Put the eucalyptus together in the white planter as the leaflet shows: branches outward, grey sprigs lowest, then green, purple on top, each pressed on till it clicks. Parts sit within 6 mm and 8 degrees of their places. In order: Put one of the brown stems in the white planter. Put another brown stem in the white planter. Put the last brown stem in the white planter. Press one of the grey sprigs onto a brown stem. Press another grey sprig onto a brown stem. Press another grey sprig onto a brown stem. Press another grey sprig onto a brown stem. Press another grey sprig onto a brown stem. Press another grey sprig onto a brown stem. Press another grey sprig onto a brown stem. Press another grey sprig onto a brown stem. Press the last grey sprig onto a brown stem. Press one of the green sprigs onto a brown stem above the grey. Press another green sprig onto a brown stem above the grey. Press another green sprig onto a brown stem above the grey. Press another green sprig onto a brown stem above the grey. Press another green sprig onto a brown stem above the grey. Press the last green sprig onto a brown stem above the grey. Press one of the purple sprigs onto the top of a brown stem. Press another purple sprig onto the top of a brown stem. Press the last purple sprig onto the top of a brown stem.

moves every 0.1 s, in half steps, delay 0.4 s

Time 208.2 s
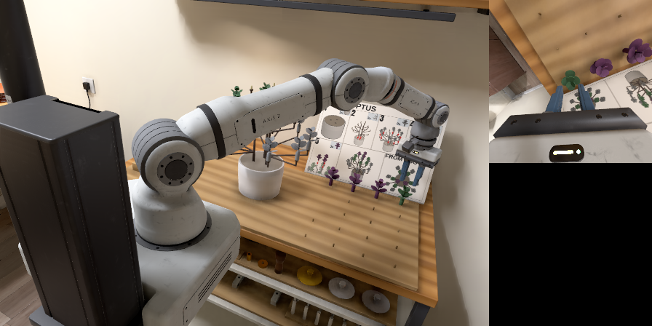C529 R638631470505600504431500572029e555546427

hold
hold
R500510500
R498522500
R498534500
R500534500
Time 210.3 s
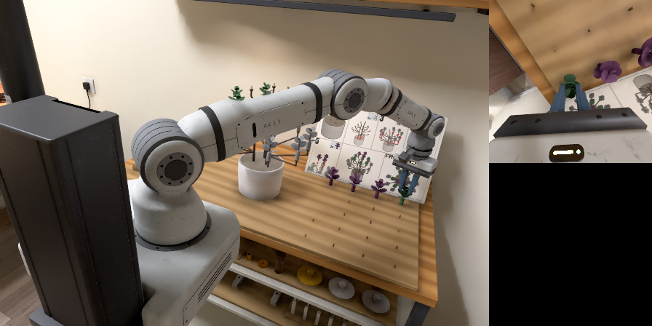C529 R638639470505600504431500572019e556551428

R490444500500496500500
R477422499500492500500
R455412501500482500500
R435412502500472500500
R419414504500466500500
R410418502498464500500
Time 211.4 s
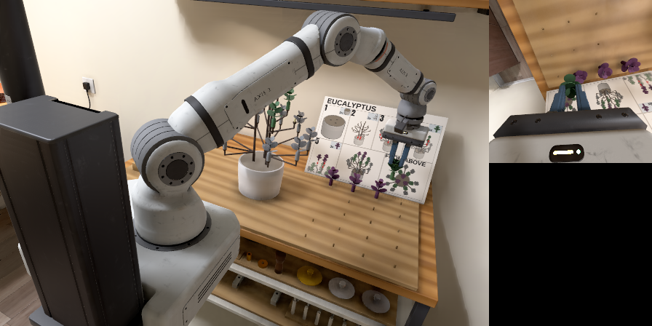C529 R618611470504600505414501551019e539514425

R406430503500460502500
R406430503500460502500
R406428503500460502500
R404428503498460500500
R404428503498460500500
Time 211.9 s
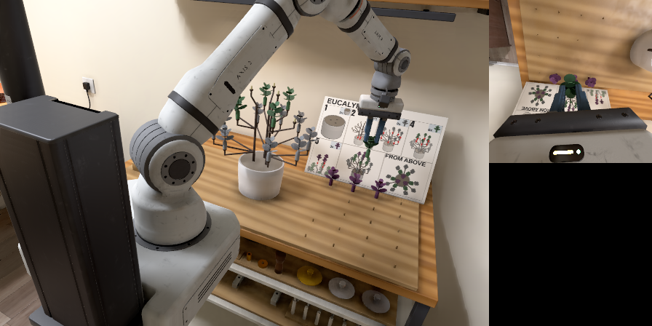C529 R595594471502600506402501519019e521494420

R406432503500460502500
R406436503500460502500
R406448503500460502500
R404460505498460500500
R410474504499464502500
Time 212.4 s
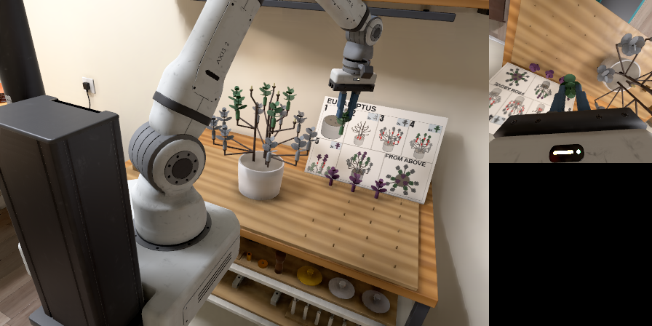C529 R571576471500600506401501484019e501481412

R420486503500466502500
R443502502500476502500
R463512501500484500500
R484512500
hold
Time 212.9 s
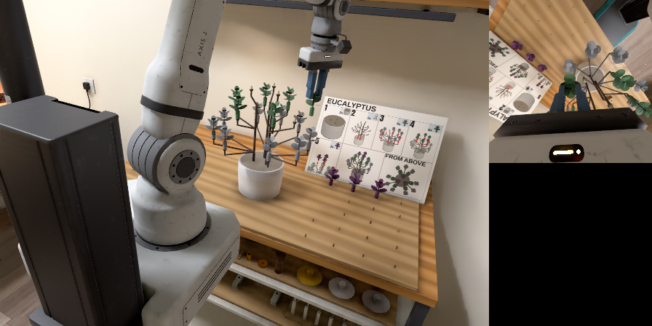C529 R548566471498600505412500453019e487475405

hold
hold
hold
hold
R500504502
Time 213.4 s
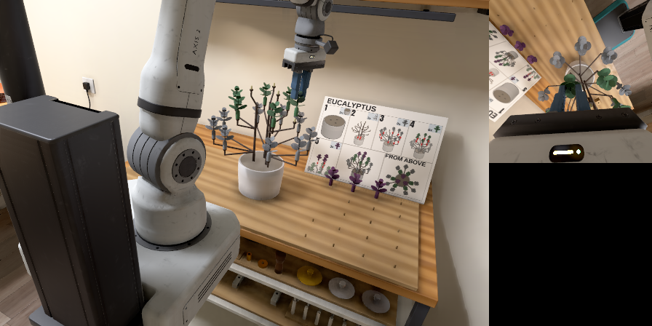C529 R541567471497600505417500444019e484475404

R500506502
R500510502
R500512500
R498512499
R500512498
R500512500
R500512500
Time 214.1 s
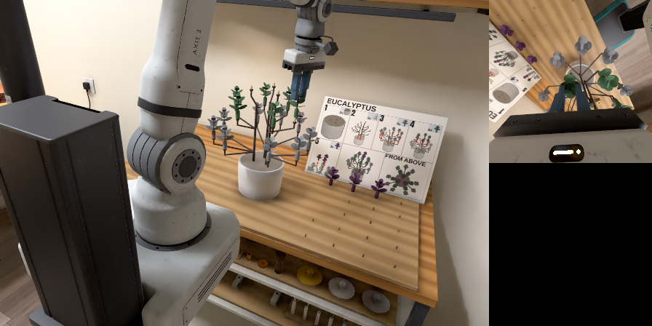C529 R541569472497600505417500444019e485475404

R500512500
R500512500
R500514500
R498518500
R498522500
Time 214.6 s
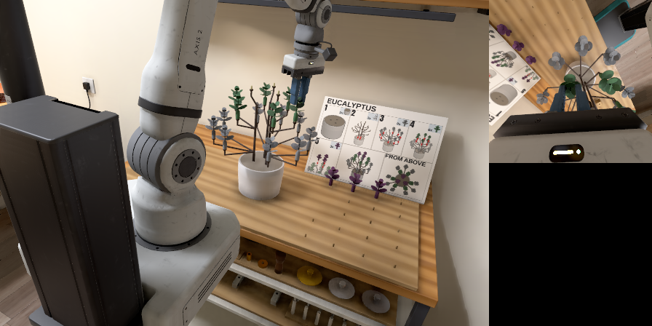C529 R541572472497600505417500444019e486475405

R498498500
hold
R499500502
hold
hold
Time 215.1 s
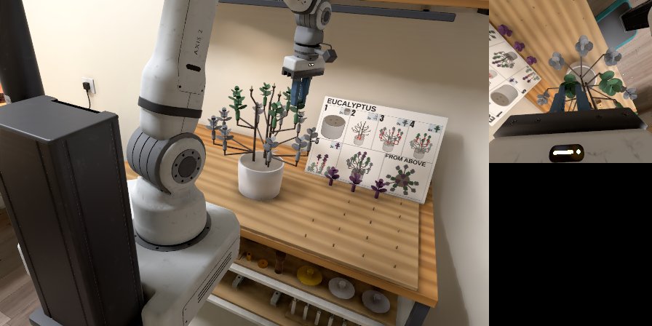C529 R541572471498600506417501445019e486475405

hold
R498500500500500500510
hold
hold
hold
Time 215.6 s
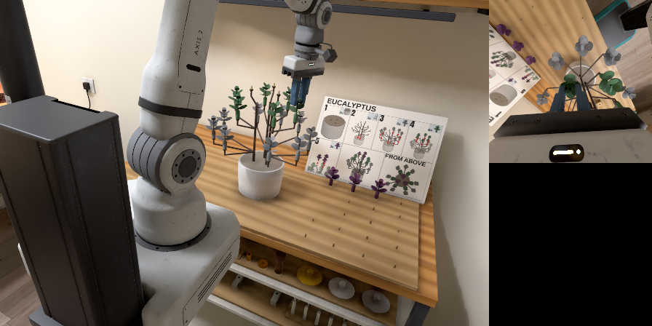C529 R541572472497600505417500444019e486475405

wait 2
R500476498
R501452498500498500500
R508446498500496498500
R517460496500492500500
R539478490500482500500
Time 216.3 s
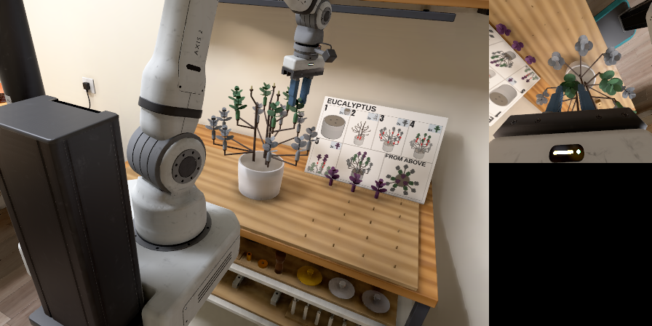C529 R541572472497600505417500444029e485475405

R558492486498472500500
R571500487498464499500
R572506492498462499500
R570518501499460496500
R567534506499460496500
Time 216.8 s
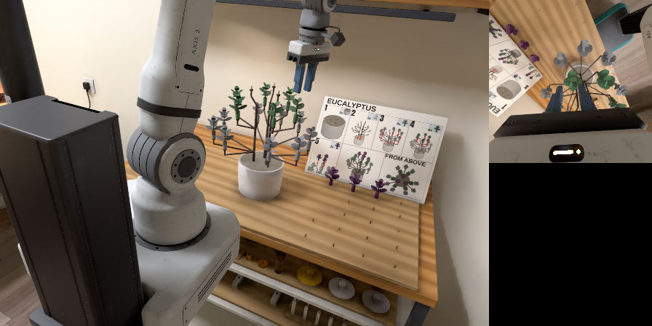C529 R548562470497600504424500435029e487475404

R563558513499460496500
R561578520497460497500
R556592527498460499500
R552596535500460498500
R547596542501460496500
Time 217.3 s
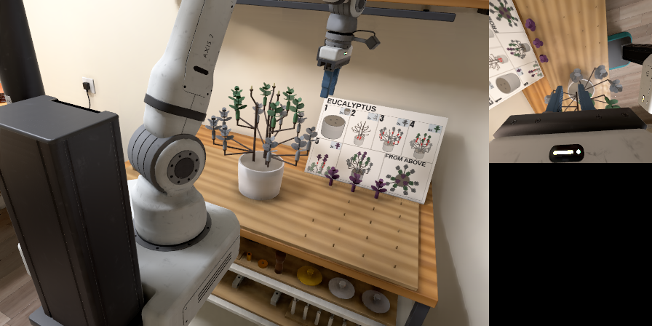C529 R563567470497600502448500415029e499481412

R543592549501460496500
R541588558501460496500
R537584565499462496500
R531576567501464496500
R524568562501468498500
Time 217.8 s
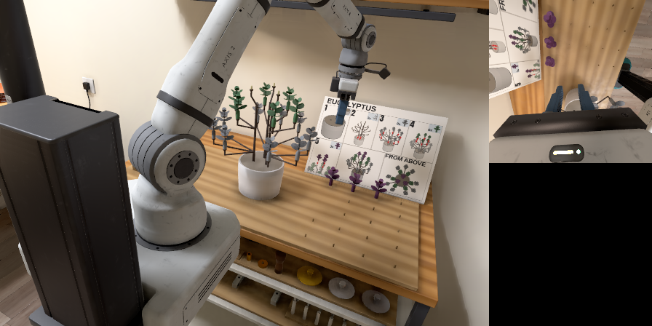C529 R577590478499600500480500402029e515493425

R515564546501478498500
R509564527501488498500
R503576512
R499588502500498500500
R498582500
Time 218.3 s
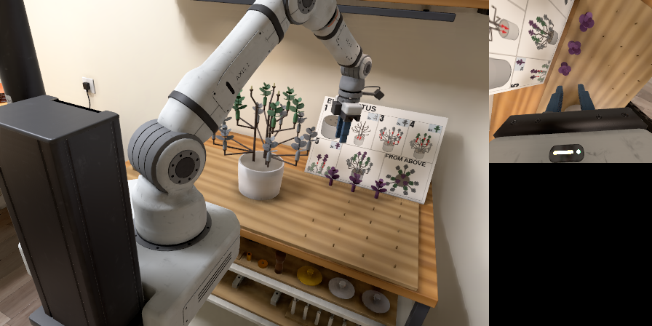C529 R585609494500600500511499401029e525508438

R500560500
R500530498
R500510498
hold
hold
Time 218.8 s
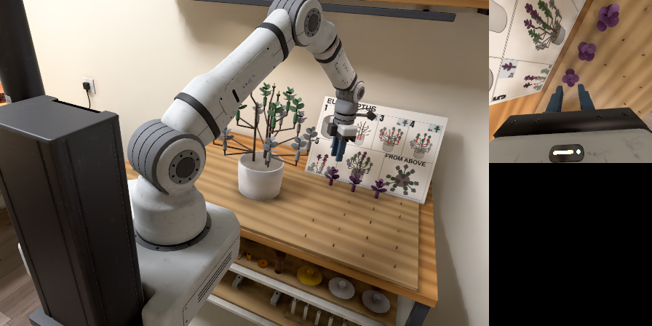C529 R585629496501600499515499401029e529518443

hold
R500508498
R498518499
R498530499
R500534500
R500530500
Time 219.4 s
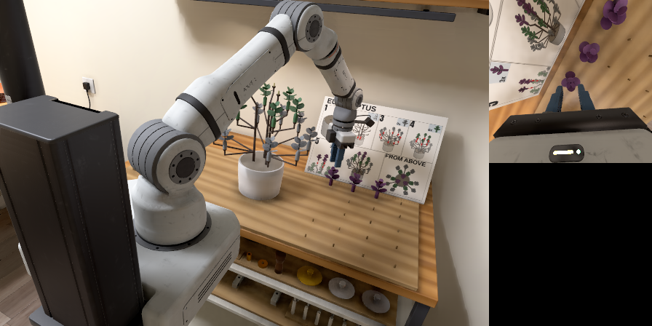C529 R585632496501600500515500401029e530519443

R500520500
R500510500
R500506500
hold
hold
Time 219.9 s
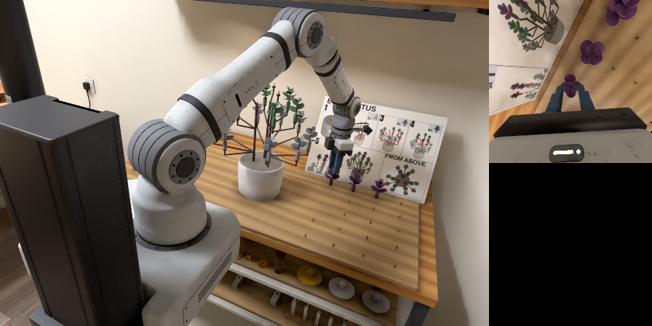C529 R585639496501600500515499401029e531522445

R500498498500500500471
hold
hold
R500500500
hold
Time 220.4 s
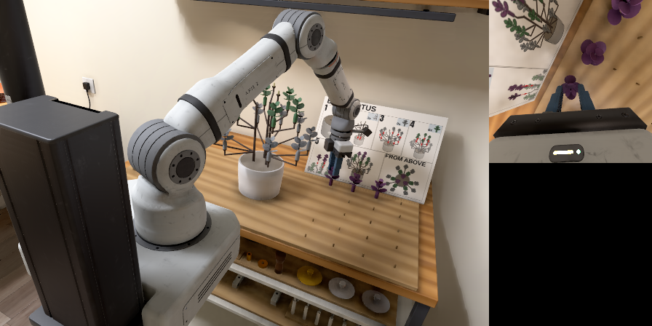C529 R585639496501600500515499401029e531523445

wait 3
R500488500
R500472500
R500444500
R500424500
R500402500
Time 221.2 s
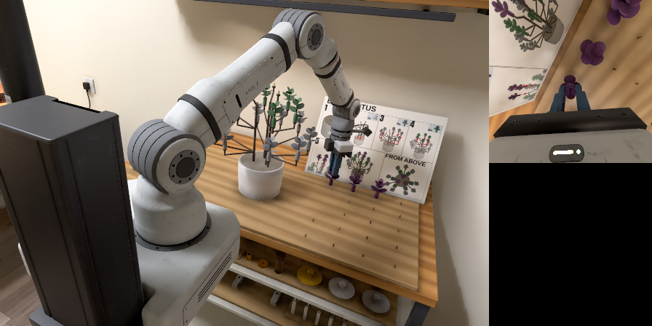C529 R585639496501600499515499401019e531523445

R498392499
R495388497
R491390496
R477396489
R460400481
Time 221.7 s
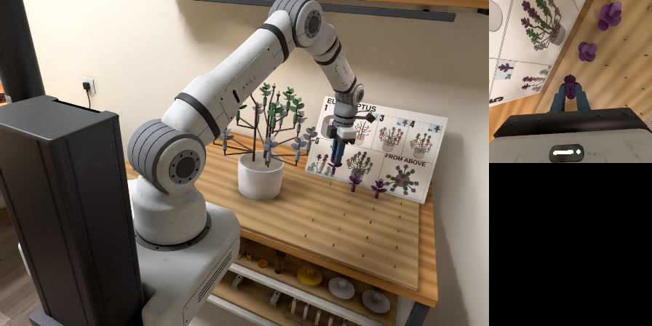C529 R585622496501600500515500401019e526512440

R444404475500502500500
R437408472
R434412473
R432416474500502502500
R428416475500504502500
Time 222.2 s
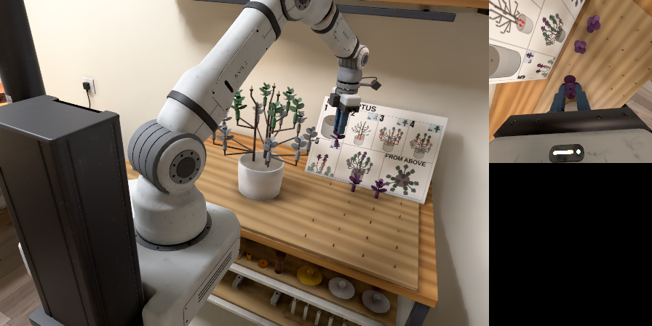C529 R578593492501600500514500401019e516498432

R426416477
R425418479498502500500
R421422482498502500500
R416428484498504500500
R410432487
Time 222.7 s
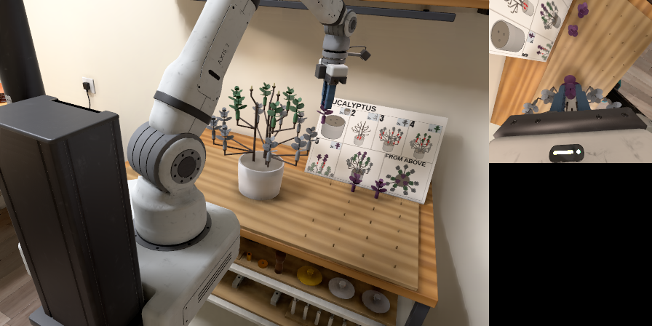C529 R562574486501600501512500401019e500484420

R403442491500504502500
R400450496
R395460501500504502500
R394468504
R399478507498502500500
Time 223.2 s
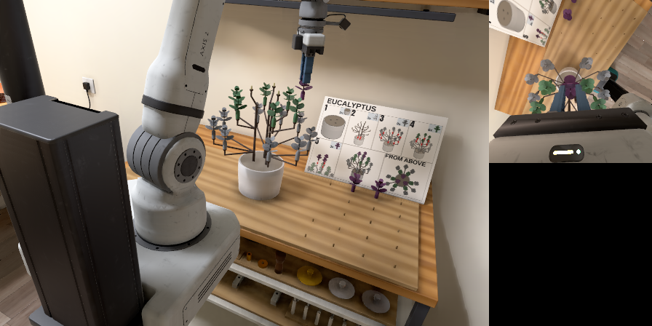C529 R539554482502600500510500400019e484476408

R412486510498502500500
R439502511
R463512507500502502500
R484512504
hold
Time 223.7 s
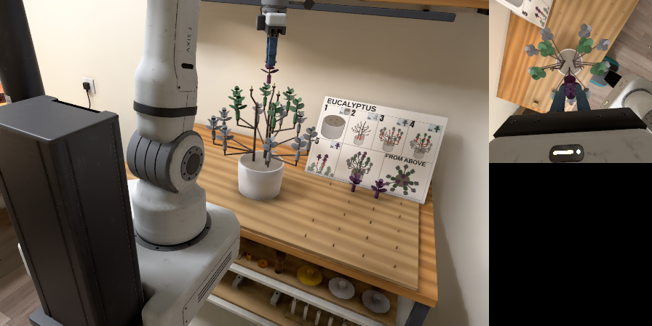C529 R514547482502600499507499400019e474473399

hold
R500500500
hold
hold
R500502498
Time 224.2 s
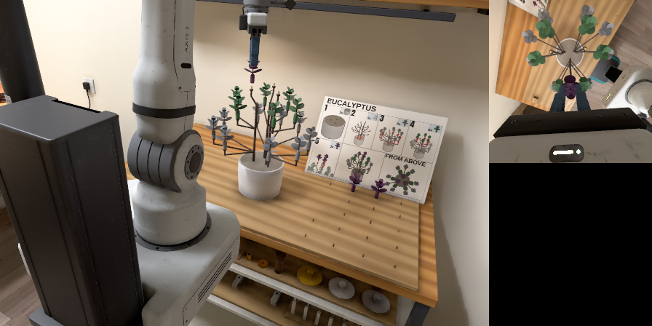C529 R509548483501600500506500400019e473473399

R500506498
R500510498
R498512500
R500512500
R500512500
R500512500
R500512500
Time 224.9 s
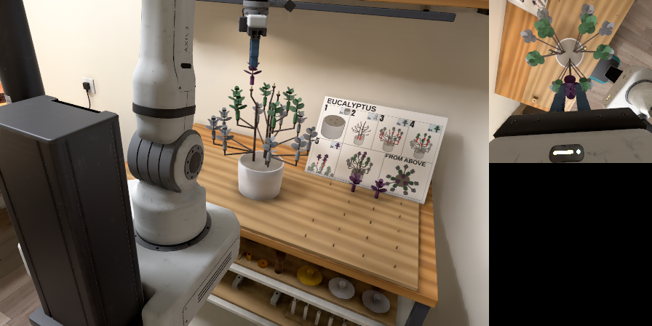C529 R509550483501600500506500400019e473473399

R500512500
R500512500
R500516500
R500520500
R500498502
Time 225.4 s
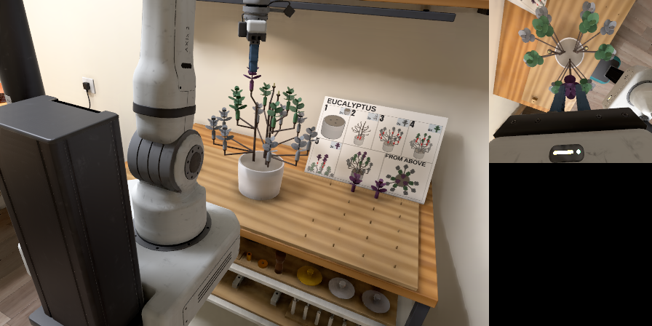C529 R509553483501600500507500400019e473473399

hold
hold
R500500498
hold
hold
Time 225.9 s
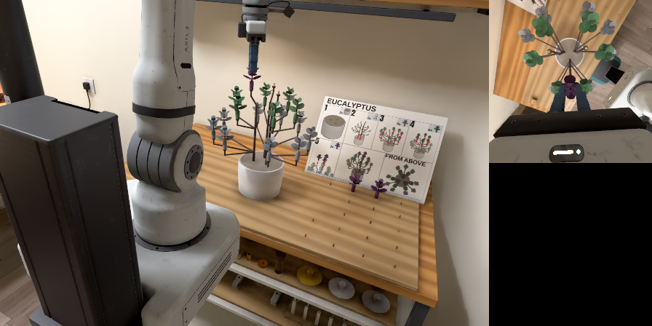C529 R509553483501600500507499400019e473473399

hold
R500500500500500500510
hold
hold
hold
hold
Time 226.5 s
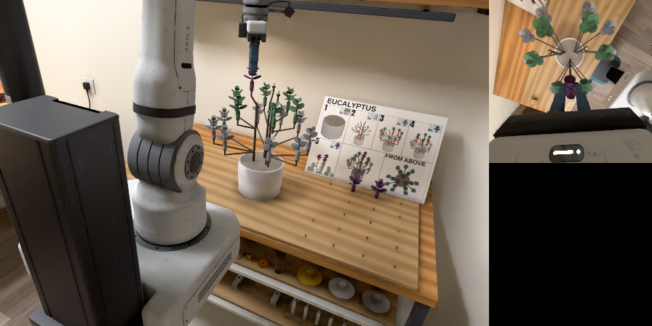C529 R509553483501600500507500400019e473473399

hold
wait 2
R500474500
R500452500
R508448498
R520464497500502500500
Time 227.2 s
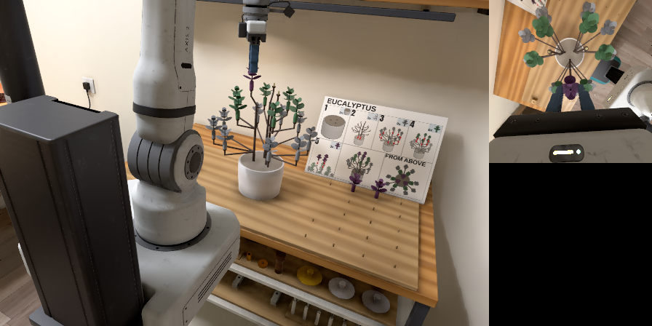C529 R509553483501600500507500400029e473473399

R549484498500506500500
R578502497500512500500
R598522494500514500500
R606534494500514500500
R606548494500514500500
